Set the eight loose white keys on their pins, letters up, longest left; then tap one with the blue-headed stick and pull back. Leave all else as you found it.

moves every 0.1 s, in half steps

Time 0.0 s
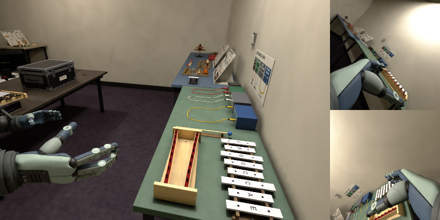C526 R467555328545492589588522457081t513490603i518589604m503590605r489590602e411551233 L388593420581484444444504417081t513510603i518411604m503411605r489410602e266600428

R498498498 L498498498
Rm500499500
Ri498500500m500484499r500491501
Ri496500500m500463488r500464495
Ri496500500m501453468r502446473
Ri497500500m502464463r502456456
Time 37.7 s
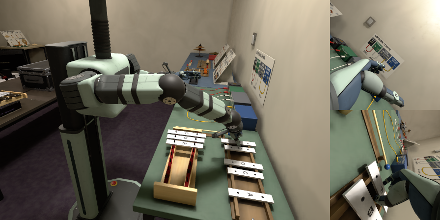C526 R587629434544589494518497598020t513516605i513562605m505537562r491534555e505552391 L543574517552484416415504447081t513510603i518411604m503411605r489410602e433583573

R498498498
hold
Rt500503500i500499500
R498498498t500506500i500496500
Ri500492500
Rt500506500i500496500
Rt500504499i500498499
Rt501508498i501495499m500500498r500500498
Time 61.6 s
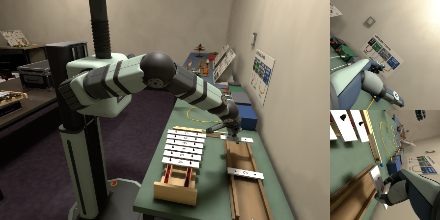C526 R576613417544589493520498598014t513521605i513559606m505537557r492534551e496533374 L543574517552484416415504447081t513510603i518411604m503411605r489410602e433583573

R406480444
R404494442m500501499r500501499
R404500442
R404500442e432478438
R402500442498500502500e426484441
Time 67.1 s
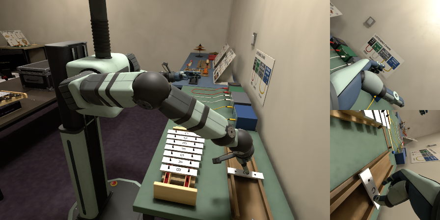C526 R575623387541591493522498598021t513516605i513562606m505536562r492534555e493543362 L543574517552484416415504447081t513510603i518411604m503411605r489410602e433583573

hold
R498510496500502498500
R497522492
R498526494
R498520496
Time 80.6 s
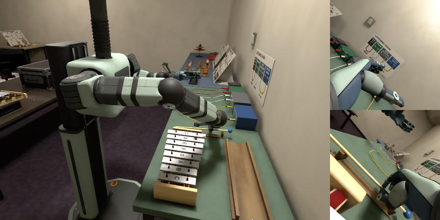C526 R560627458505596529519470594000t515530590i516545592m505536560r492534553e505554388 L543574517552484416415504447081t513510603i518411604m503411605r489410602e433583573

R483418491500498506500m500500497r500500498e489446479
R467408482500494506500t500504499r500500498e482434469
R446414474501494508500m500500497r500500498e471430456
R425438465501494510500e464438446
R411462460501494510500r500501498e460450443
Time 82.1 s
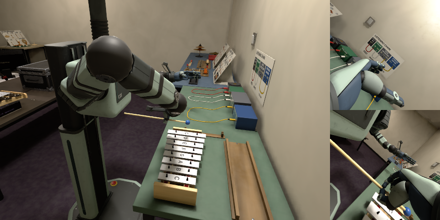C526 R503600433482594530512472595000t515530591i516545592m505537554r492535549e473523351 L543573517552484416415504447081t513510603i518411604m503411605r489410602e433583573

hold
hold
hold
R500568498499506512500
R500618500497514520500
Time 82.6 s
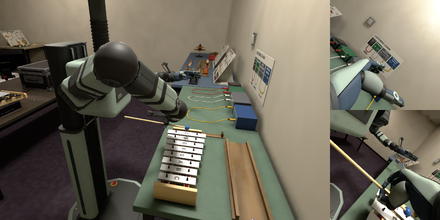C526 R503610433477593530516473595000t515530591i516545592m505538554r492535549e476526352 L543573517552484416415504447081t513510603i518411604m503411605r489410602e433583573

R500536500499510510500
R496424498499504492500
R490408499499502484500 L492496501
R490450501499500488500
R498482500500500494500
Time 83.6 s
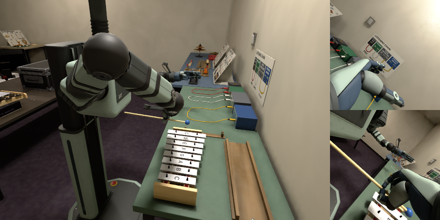C526 R503599433483594530518473595000t514530591i516544592m505538554r492535549e471522351 L543574517552484416415504447081t513510603i518411604m503411605r489410602e433583573

R514500505
R533500514500502498500
R558498526
R577498537500504496500
R589498542502504494500e557520542
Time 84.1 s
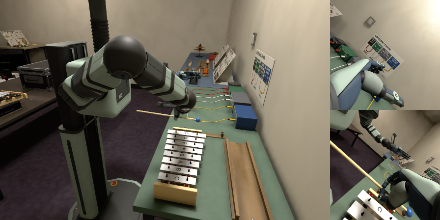C526 R517600440486594530519473594000t514530591i516544592m505538554r492535549e479523358 L543574517552484416415504447081t513510603i518411604m503411605r489410602e433583573

R591498542502504494500e555526544
R591498542502504494500
R591498542500506494500
R591498542500506494500
R589498542502504494500
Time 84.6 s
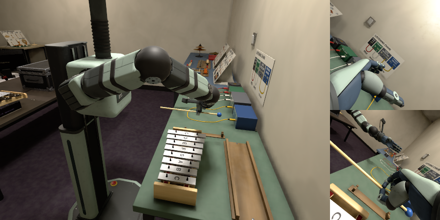C526 R541600450491595530522473594000t514530591i516544592m505538554r492535549e493530372 L543574517552484416415504447081t513510603i518411604m503411605r489410602e433583573

R589504540502504494500
R585514536502504494500
R560546526500506494500
R533578516500506494500
R512592505500504494500
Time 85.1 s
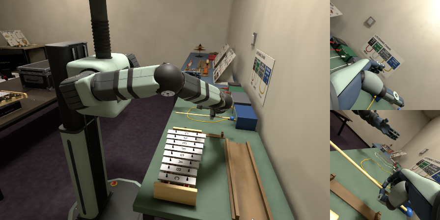C526 R560610459496595530524472593000t514530591i516544592m505538554r492535549e503543386 L543574518552484416415504447081t513510603i518411604m503411605r489410602e433583573

R502592500
R498572498500502496500
R496546498
R496522498
hold
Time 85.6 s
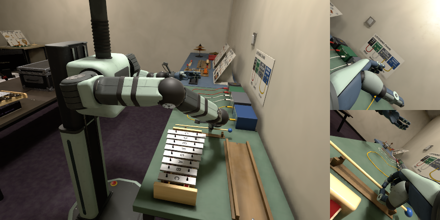C526 R560627459498595530525471593000t514530591i516544592m505538554r492535549e505554388 L543574517552484416415504447081t513510603i518411604m503411605r489410602e433583573

R498498498
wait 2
R500502498502500500500
R500508498
R498512498
R498512498500500502500
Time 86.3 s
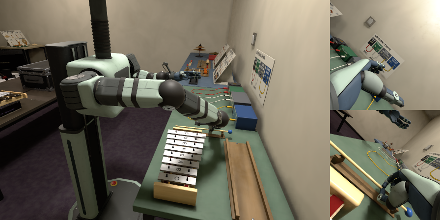C526 R561628459498595531525471592000t514530591i516544592m505538554r492535549e505556388 L543574517552484416415504447081t513510603i518411604m503411605r489410602e433583573

R498510500
R498506500500500504500
hold
R498500498t502504499i501496497r500501499
hold
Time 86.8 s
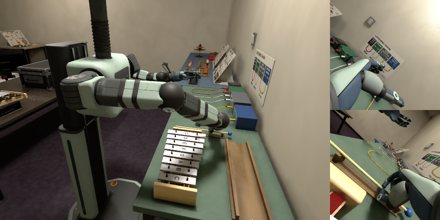C526 R561630459496595531525471592000t515530591i517544592m505538554r492535548e506558389 L543574517552484416415504447081t513510603i518411604m503411605r489410602e433583573

hold
Rt501503499
R498500500t500501499i500499499
Rt499500500i500501500
R496498498t500499500
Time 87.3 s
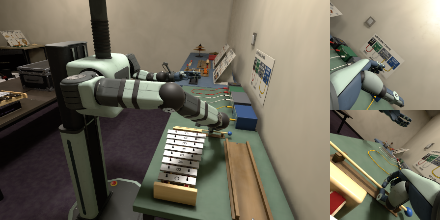C526 R561630459496595531525471592000t515530591i517545592m505538554r492536548e506558389 L543574517552484416415504447081t513510603i518411604m503411605r489410602e433583573

R498496498t500499500i500502500
R498492498t500498500
R498478498t500496500i500503500
R498458498t500493500i499508500m500499503r500499503
R496434498497500492500t499491500i498511500m500500505r500498505
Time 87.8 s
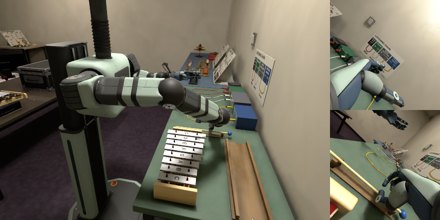C526 R561624459497595531525471592007t515525591i517551592m505537555r492535549e505554388 L543574517552484416415504447081t513510603i518411604m503411605r489410602e433583573

R494416498491502485500t499490500i498512500m500500505r500498505e487424485
R483402493486502477500t498490500i497512500m500500505r500499504
R471396486484502471500t498489501i498511500r500500503
R456400475482502471500t499488504i498511502m500500503
R442408470482502471500t499488508i498511506
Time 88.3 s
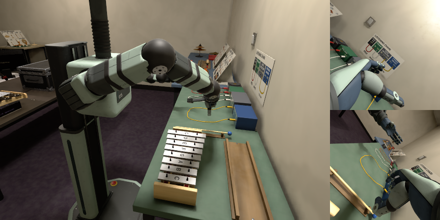C526 R554598455520596518521478595032t513508594i513569593m505537562r492534555e496527383 L543574518552484416415504447081t513510603i518411604m503411605r489410602e433583573

R431418463482502471500t500488511i499511510m500500501
R429430461482502473500t502489509i500508511e422416471
R442448470487502479500t502489505i500508508
R461466481491502487500t500491501i500510502
R481482489496500494500
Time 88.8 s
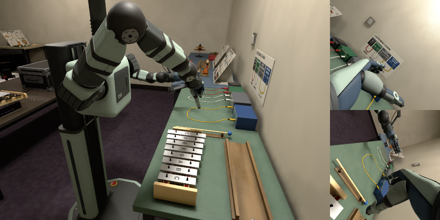C526 R540583447539592506520485597058t514491604i512586605m505537562r492534555e478507377 L543573517552484416415504447081t513510603i518411604m503411605r489410602e433583573

hold
R498500498500500500500t499499500
hold
hold
hold
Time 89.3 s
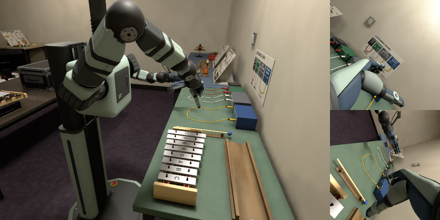C526 R540583447539592506520486597061t513489603i512589604m505537562r492534555e477506376 L543574517552484416415504447081t513510603i518411604m503411605r489410602e433583573

hold
hold
hold
hold
hold
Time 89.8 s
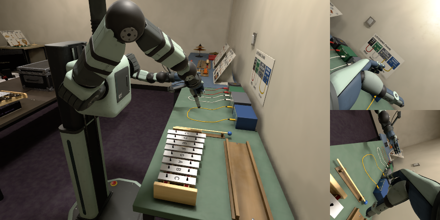C526 R540583447539592506519486597061t513489603i512589604m505537562r492534555e477506376 L543574517552484416415504447081t513510603i518411604m503411605r489410602e433583573

hold
hold
hold
hold
hold
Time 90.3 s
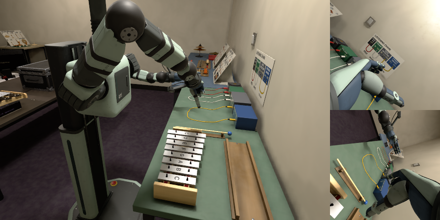C526 R540583447539592506519486597061t513489603i512589604m505537562r492534555e477506376 L543574517552484416415504447081t513510603i518411604m503411605r489410602e433583573

done
